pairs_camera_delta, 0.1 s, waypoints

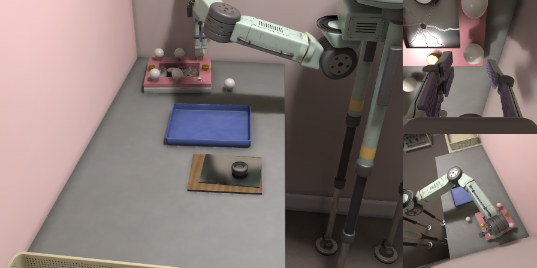R -2 -352 1810, 2 82 57, 1 -57 82, 52. Base. Camera 860, -2 -82 -57

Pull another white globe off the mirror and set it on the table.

position x=-3 y=-1 z=+5 rotation rx=+0.3 ry=-0.3 rz=+0.4 | base forward=+0 left=+0 turn_left=+0.0
